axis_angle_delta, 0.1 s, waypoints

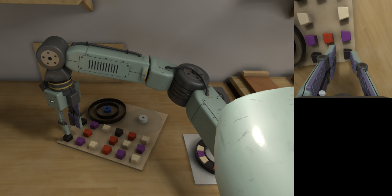R 578 466 67, 0 -1 -100, -86 50 -1, 29. Base. Camera 44 261 543, 82 -5 -57, -4 -100 3

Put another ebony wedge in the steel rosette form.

position: -0.6 1.4 -0.9; rotation: 0.03 -0.02 1.00 8.4
base: 0.0 0.0 0.0
